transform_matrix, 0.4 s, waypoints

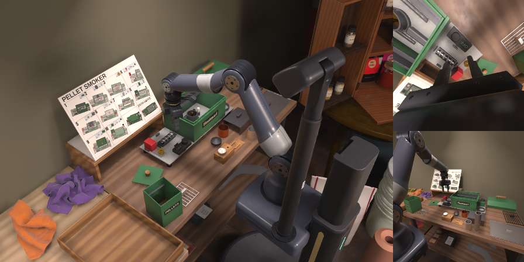R 586 91 183, 1 0 -100, -91 41 -1, 44. Base. Camera -396 919 1278, 53 -52 -66, -71 -71 -1
matrix: -0.406 -0.914 0.007 0.586 -0.914 0.406 -0.001 0.091 -0.001 -0.007 -1.000 0.183; gripper: 0.044
base: 0.000 0.000 0.000

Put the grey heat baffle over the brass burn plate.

matrix: 0.145 -0.989 0.012 0.567 -0.989 -0.146 -0.008 -0.005 0.009 -0.011 -1.000 0.198
